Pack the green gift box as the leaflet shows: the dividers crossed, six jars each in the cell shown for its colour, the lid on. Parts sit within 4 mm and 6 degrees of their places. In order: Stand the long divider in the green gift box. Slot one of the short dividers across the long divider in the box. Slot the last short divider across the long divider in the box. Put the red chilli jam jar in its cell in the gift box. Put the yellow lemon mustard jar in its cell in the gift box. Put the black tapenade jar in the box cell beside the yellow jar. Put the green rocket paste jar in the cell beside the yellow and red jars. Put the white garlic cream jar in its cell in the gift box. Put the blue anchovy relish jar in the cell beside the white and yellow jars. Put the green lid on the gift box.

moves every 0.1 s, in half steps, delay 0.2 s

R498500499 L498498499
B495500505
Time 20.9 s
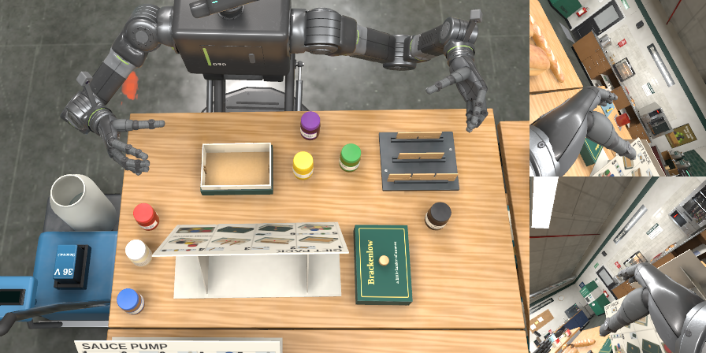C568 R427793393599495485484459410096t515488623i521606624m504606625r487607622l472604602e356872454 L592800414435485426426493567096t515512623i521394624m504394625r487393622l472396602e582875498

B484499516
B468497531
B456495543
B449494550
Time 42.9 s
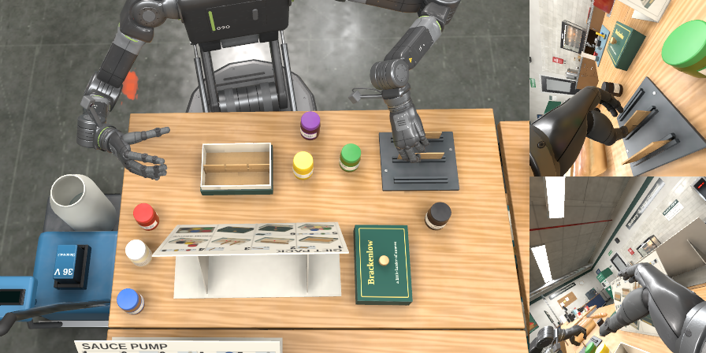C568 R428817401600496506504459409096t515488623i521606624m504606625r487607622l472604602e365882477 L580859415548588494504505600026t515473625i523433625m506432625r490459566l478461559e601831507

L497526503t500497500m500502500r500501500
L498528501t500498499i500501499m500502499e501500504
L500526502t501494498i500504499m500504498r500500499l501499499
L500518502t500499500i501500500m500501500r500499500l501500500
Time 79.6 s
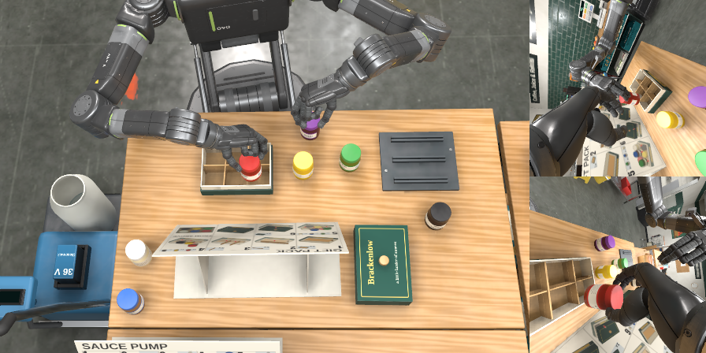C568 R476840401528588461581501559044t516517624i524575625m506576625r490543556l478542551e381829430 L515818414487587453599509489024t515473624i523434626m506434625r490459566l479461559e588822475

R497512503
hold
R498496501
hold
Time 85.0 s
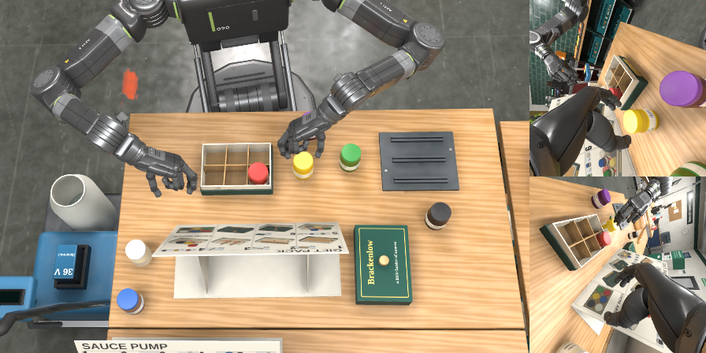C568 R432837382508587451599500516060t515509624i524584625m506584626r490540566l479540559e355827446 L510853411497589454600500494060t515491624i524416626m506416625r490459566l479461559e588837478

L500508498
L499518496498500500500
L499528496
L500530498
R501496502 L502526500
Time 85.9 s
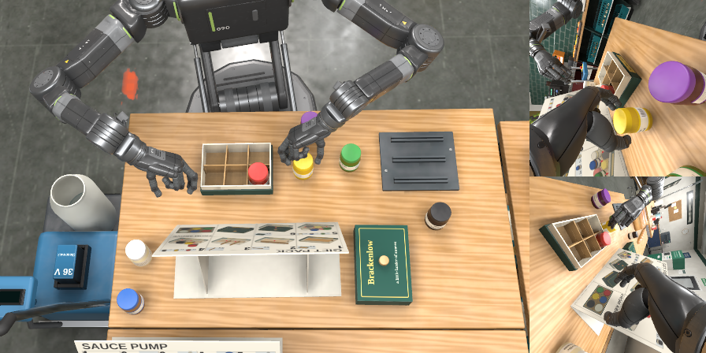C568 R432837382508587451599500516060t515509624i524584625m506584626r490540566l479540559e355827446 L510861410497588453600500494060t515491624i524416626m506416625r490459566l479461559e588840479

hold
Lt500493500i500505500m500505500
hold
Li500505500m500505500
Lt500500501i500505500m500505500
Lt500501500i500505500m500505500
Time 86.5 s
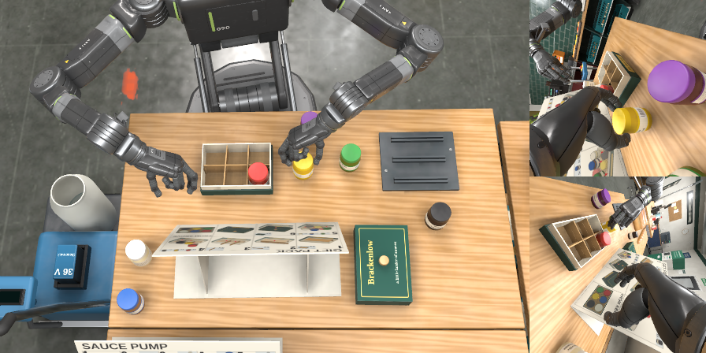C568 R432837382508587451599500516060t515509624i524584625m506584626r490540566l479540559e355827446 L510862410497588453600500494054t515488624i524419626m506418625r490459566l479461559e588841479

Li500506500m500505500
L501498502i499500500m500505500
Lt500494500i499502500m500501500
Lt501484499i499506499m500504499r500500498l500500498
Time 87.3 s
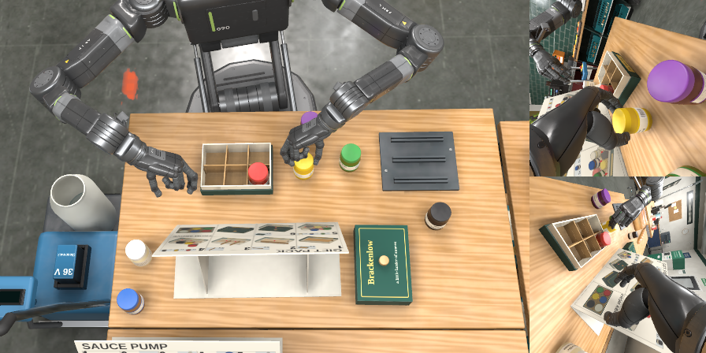C568 R432837382508587451599500516060t515509624i524584625m506584626r490540566l479540559e355827446 L510862410497588453600500494044t515485624i523425626m506426625r490459564l479461558e588841479

L497422503m500512497r500500497l500500498e495462480
L486404507500504500500r500500497l500500498e487454470
L467402510500508500500e475454459
L441416514500516500500t501476495r500499497l500499498e462462447
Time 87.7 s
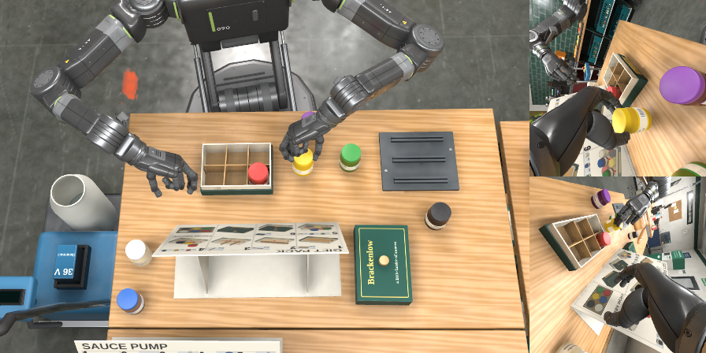C568 R432837382508587451599500516060t515509624i524584625m506584626r490540566l479540559e355827446 L509853410497588453600500494043t515484624i524425625m506426625r490459561l479460555e587836477

L417440516500522500500e449470440
L402466519500524500500e443482440
L398484522500526500500r499499499l500499499e438490443
L397494523500526500500e435496446
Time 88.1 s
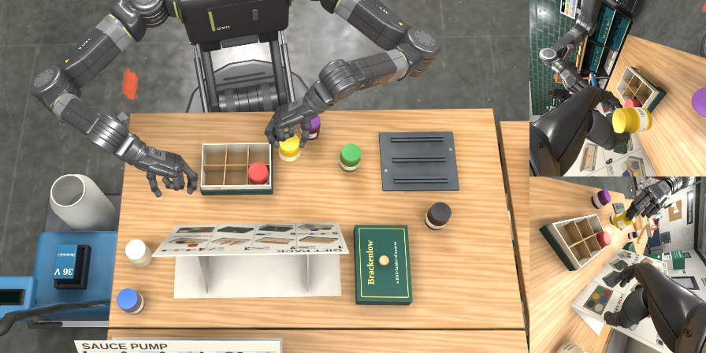C568 R432837382508587451599500516060t515509624i524584625m506584626r490540566l479540559e355827446 L498836412493588454599500484043t515484624i524425625m506426625r490459557l479460552e580828467

L397498523500526502500e430498449
L410512521500524502500r500499499l500499499e438506462
L432532516498518500500
L458544512498512500500
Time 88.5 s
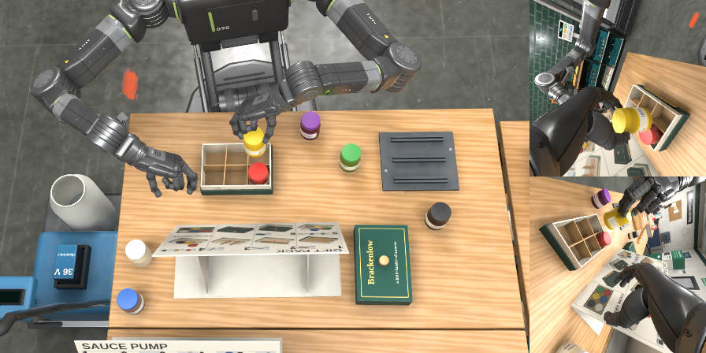C568 R432837381508587451599500516060t515509624i524584625m506584626r490540566l479540559e355827446 L476835416484589456594500466043t515484624i524425625m506426625r490458557l478459552e567827455

L482544506
L497528503
hold
hold
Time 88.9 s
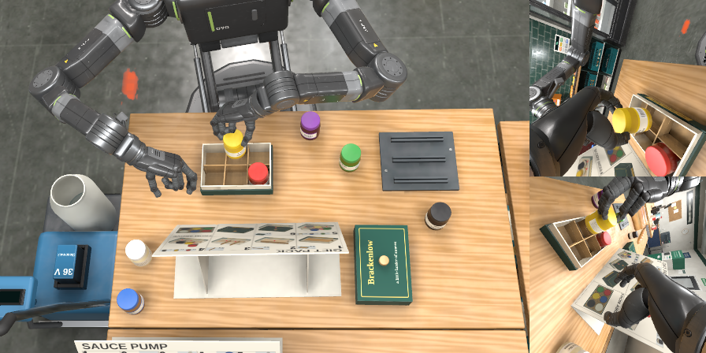C568 R431837382508587451599500516060t515509624i524584625m506584626r490540566l479540559e355827446 L466843417481588457590499457043t515484624i524425625m506426625r490457556l478458551e560831452

hold
hold
hold
L504496501
hold
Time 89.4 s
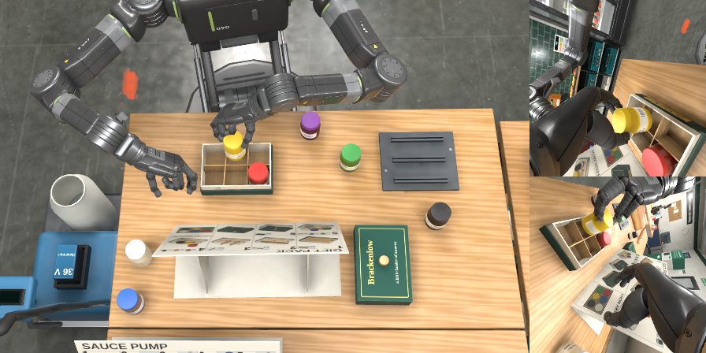C568 R431837382508587451599500516060t515509624i524584625m506584626r490540566l479540559e355827446 L466845418481588457590499457043t515484624i524425625m506426625r490457556l478458551e560832452

hold
hold
L503506503502500500500
L503514503502500499500
L503518503502500499500
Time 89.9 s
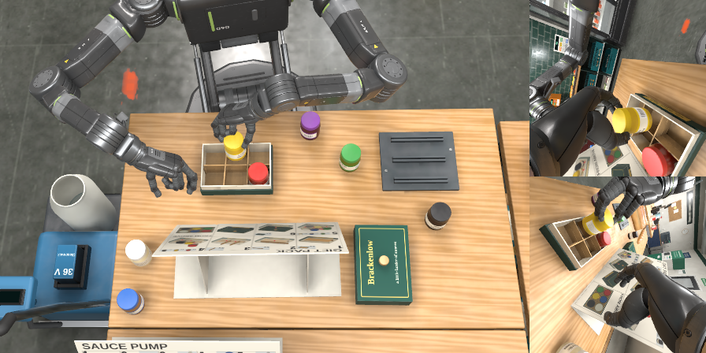C568 R432837381508587451599500516060t515509624i524584625m506584626r490540566l479540559e355827446 L466844417481588457591499458043t515484624i524425625m506426625r490457556l478458551e561832452

L501516502
L501520504
L501524504
L501530502
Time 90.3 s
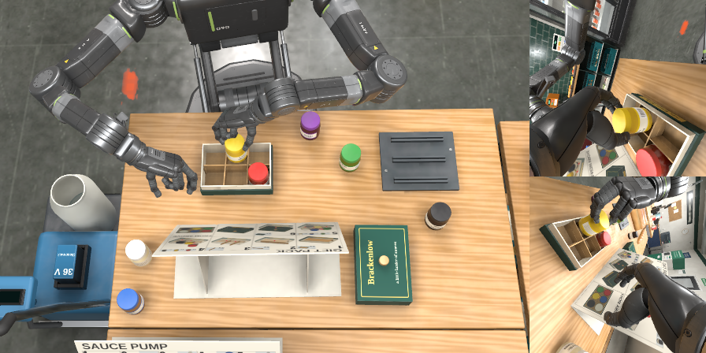C568 R432837381508587451599500516060t515509624i524584625m506584626r490540566l479540559e355827446 L466849418481589459591500457043t515484624i524425625m506426625r490457556l478458551e561834453

L500534502
L500536502
L499534504
L501524502
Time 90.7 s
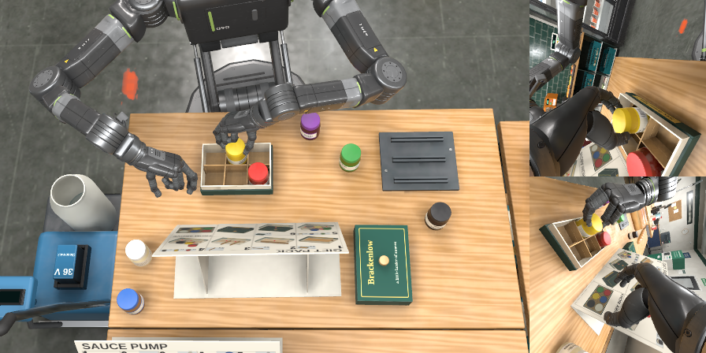C568 R432837381508587451599500516060t515509624i524584625m506584626r490540566l479540559e355827446 L466856418481589459591500457043t515484624i524425625m506426625r490457556l478458551e561838454

L501514502
L501504502
hold
hold
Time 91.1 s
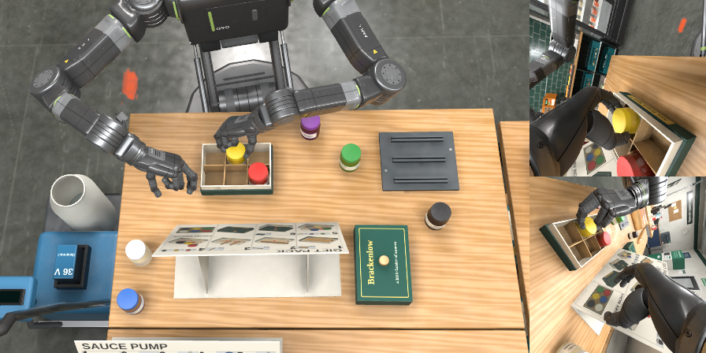C568 R432837382508587451599500516060t515509624i524584625m506584626r490540566l479540559e355827446 L466861418481589459590500457043t515484624i524425625m506426625r490457556l478458551e562841455

Lt501481497i499510499m500509498
Lt500494499i500504499m500503499
L501496502t500501500i500499500m500499500
L501492502t500501500i500499500m500499500
L502478500t500501500i500498500m500498500
L506460500t500502500i500498500m500498500
L526442494500494500500t500505500i500494500m500493500r500501501l500501501e515464500
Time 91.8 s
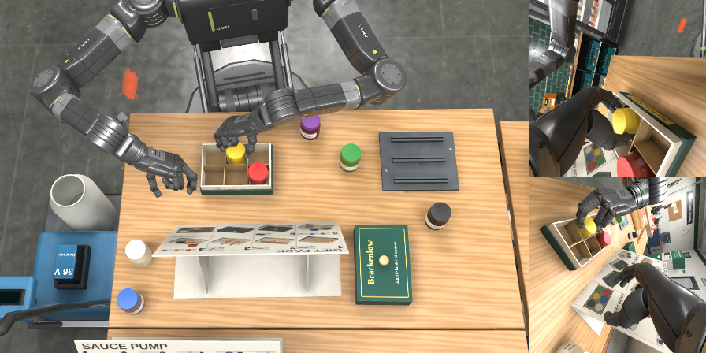C568 R431837381508587451599500516060t515509624i524584625m506584626r490540566l479540559e355827446 L466860418481589459590500457047t515487624i524424626m506425625r490457556l478458551e562841455

L551438486500488500500i500492500m500492500r500503503l501502504e529462507
L579458475498480500500t500503500i500494500r500502506l500501503e549476525
L597482467498476501500i500498500r500501504l501502505e560492540
L606494465498474501500r500500503l500500503
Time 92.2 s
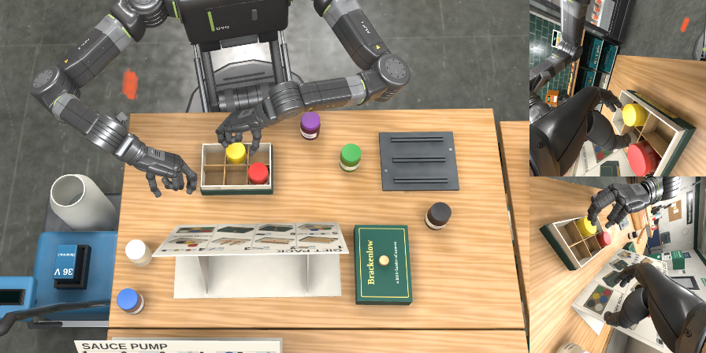C568 R431837382508587451599500516060t515509624i524584625m506584626r490540566l479540559e355827446 L471851416483589458592499461057t515490624i524418626m506418625r490459557l478459552e564835455

L608498465498474500500t500499500r500500502l500500503
L608498463498474500500r500500502l500500502
L606498465498474500500r500500502
L604498464498474500500r500500502
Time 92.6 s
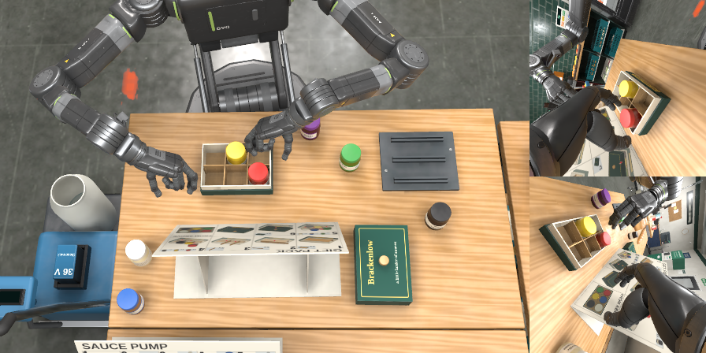C568 R432837382508587451599500516060t515509624i524584625m506584626r490540566l479540559e355827446 L489848410489588455597500476061t515492624i524415626m506416625r490460562l478460557e577834464

L606496465498474500500r500500502l501500501
L606496465498474500500r500500502
L606498463498472500500e530490536
L604498462498472500500l500501501e525488531
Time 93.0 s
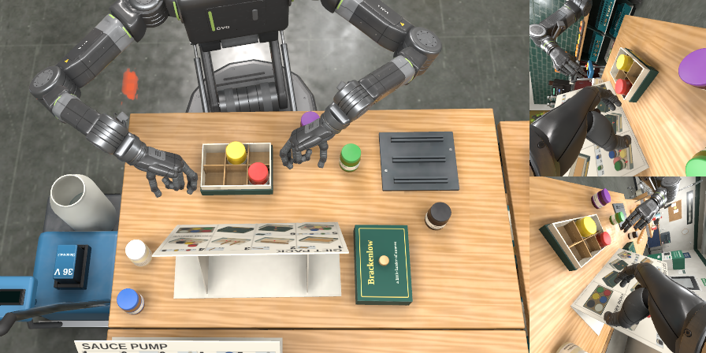C568 R432837382508587451599500516060t515509624i524584625m506584626r490540566l479540559e355827446 L511849402498588453600499494060t515491624i524415626m506416625r490460564l478460558e585834474

L606496463496474499500
L604496464496474499500
L604496464499474498500
L604496462499474498500
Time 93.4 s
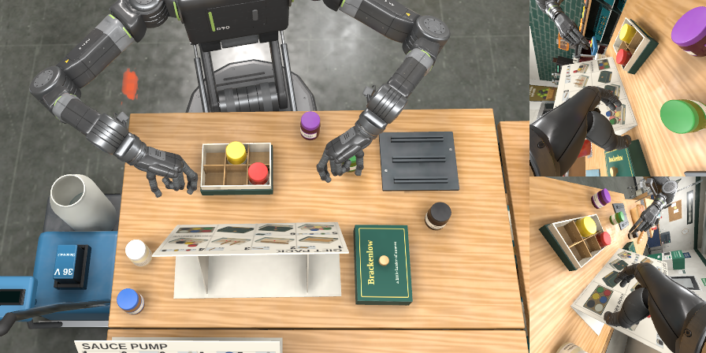C568 R432837382508587451599500516060t515509624i524584625m506584626r490540566l479540559e355827446 L536848394508587452599500516060t515491624i524415626m506416625r490460566l479461560e591833481

L604496462498474500500
L604496462496472499500
L604496462496472499500e500488498
L602496464498474500500
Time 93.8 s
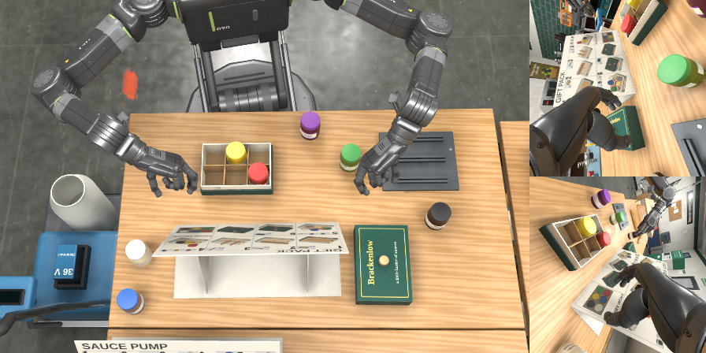C568 R432837382508587451599500516060t515509624i524584625m506584626r490540566l479540559e355827446 L558848386517587453594499533060t515491624i524415626m506416625r490460566l478461560e592832483

L602498464498474500500
L593506468498476500500
L582514471496478499500
L550524482
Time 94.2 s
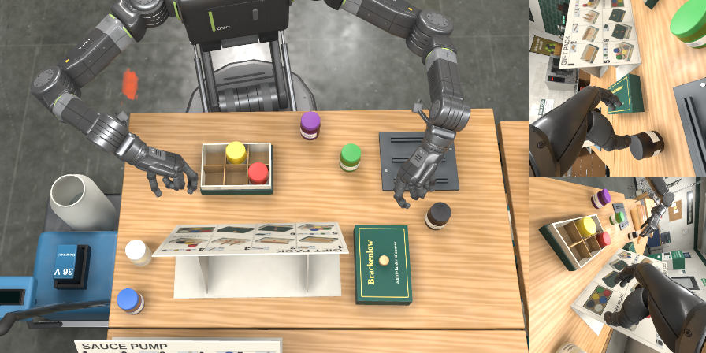C568 R432837382508587451599500516060t515509624i524584625m506584626r490540566l479540559e355827446 L581848378526586456586500551060t515491624i524415626m506416625r490460566l478461560e592830482

L522530493499494498500
L504520499
hold
hold
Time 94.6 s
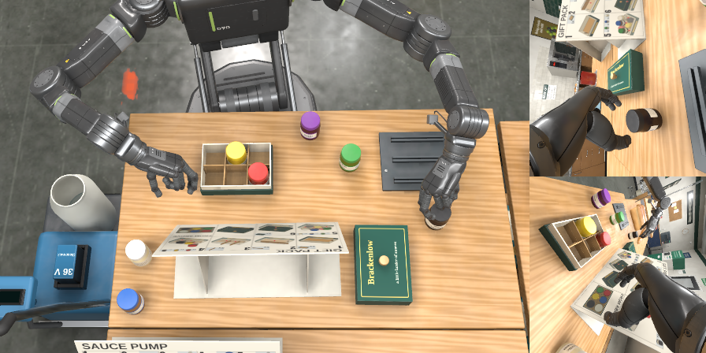C568 R432837382508587451599500516060t515509624i524584625m506584626r490540566l479540559e355827446 L593853374530586458581500559060t515491624i524415626m506416625r490460566l478461560e590831480

hold
hold
L497498503
L495498503
hold
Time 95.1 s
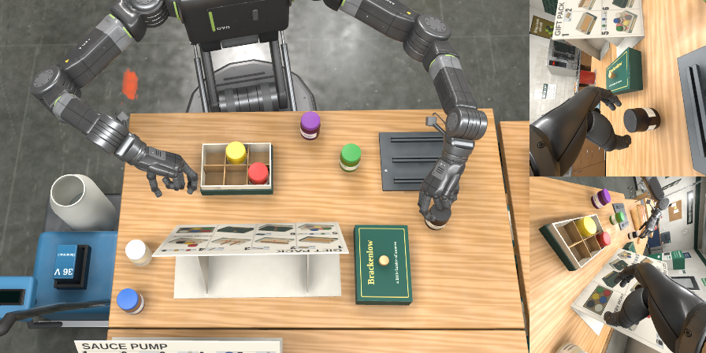C568 R432837382508587451599500516060t515509624i524584625m506584626r490540566l479540559e355827446 L593854374531585458580500560060t515491624i524415626m506416625r490460566l478461560e590831480

hold
hold
L502506499
L505516497
L505524497
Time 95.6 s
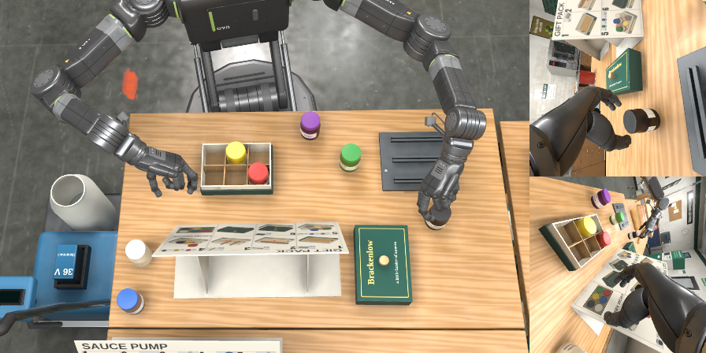C568 R432837382508587451599500516060t515509624i524584625m506584626r490540566l479540559e355827446 L592854374531585458580500560060t515491624i524415626m506416625r490460566l478461560e590831480

L502526499
L500524500
L500520502
L498508501
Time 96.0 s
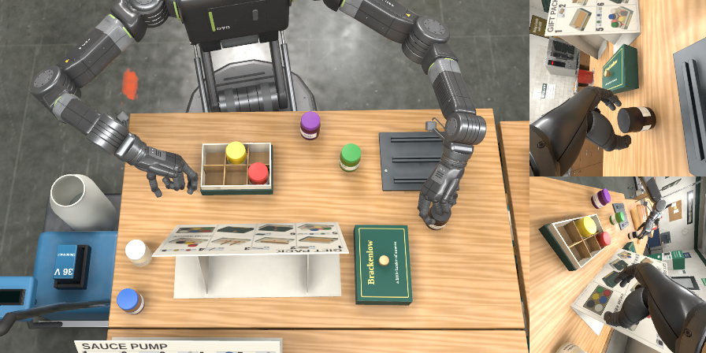C568 R432837382508587451599500516060t515509624i524584625m506584626r490540566l479540559e355827446 L594860373531585458580500560060t515491624i524415626m506416625r490460566l478461560e590833480

L500502502
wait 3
Lt500495500i500504500m500505500
hold
Li500505500m500505500
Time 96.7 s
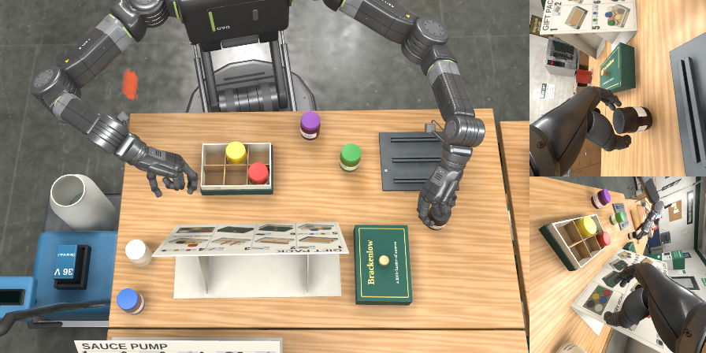C568 R432837382508587451599500516060t515509624i524584625m506584626r490540566l479540559e355827446 L594862373531585458580500560060t515491624i524415626m506416625r490460566l478461560e590835480

Lt500496500i500505500m500505500
Lt500496500i500505500m500505500
Lt500496500i500506500m500505500
Li500502499m500502499
